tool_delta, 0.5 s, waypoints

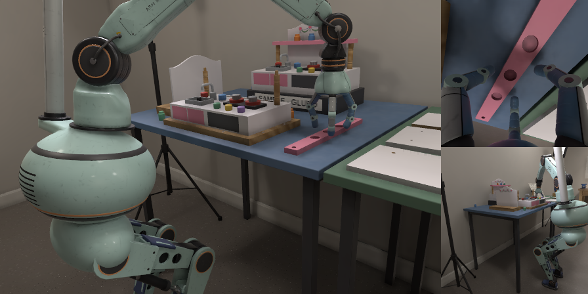R 285 267 898, 0 100 0, 69 0 -72, 77, tips 0 -47 147, 40 23 147, -40 23 147. Base. Camera 1060, -2 32 95, 100 7 0

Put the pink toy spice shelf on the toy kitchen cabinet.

R501499519500500500499t500500500i499500500m499501500
